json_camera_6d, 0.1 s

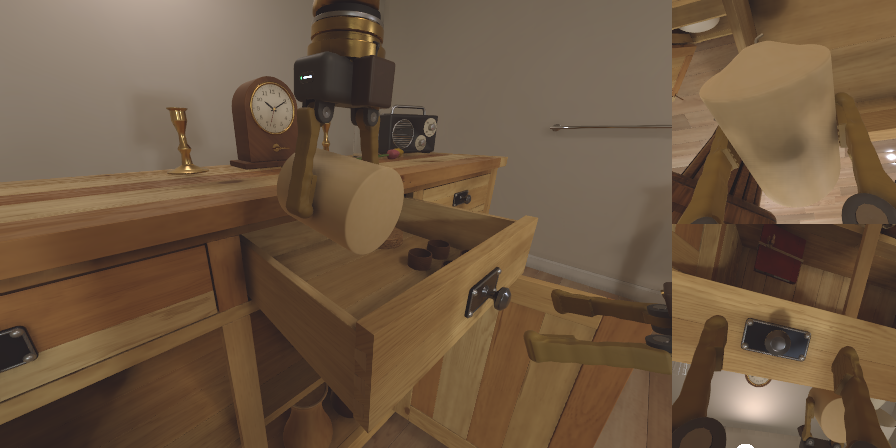R 249 112 296, -60 15 79, -76 22 -61, 100. L 3 -31 278, -5 94 35, 72 -21 66, 87. Camera 588, 0 -94 -34
{"right": {"position": [0.249, 0.112, 0.296], "rotation": [0.262, 0.965, 0.015, -0.759, 0.215, -0.615], "gripper": 0.100}, "left": {"position": [0.003, -0.031, 0.278], "rotation": [-0.689, -0.284, 0.667, 0.723, -0.207, 0.659], "gripper": 0.087}}

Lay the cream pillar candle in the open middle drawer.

{"right": {"position": [0.249, 0.112, 0.296], "rotation": [0.262, 0.965, 0.016, -0.759, 0.216, -0.614], "gripper": 0.100}, "left": {"position": [0.047, -0.015, 0.312], "rotation": [-0.656, -0.195, 0.729, 0.754, -0.217, 0.620], "gripper": 0.078}}
